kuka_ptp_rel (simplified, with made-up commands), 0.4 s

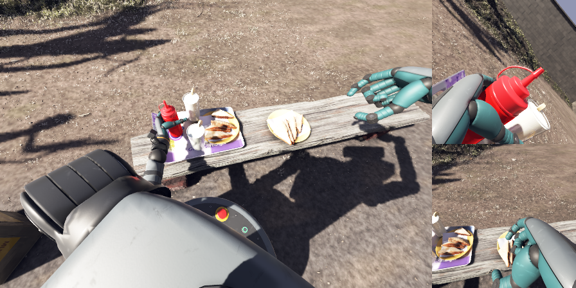R joints 77 49 -49 93 -85 73 -145, 492 -102 544, -19 55 -82, 95 32 -1, 39, tips 15 9 115, 15 84 116, 6 43 74, -10 40 66, -22 39 59. L joints -19 1 35 99 -31 4 130, 398 432 295, 99 -10 -8, -10 -99 -2, 96, tips 15 12 123, 21 -106 124, 4 -106 125, -12 -107 122, -28 -103 103. Torso joints 159. Camera 110 36 785, 44 27 -86, 53 -85 0

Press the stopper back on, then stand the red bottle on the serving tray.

R: GRIP(39.7)
L: PTP_REL {A1 -2.49, A2 -0.57, A3 1.11, A4 0.92, A5 0.91, A6 1.69, A7 0.23}
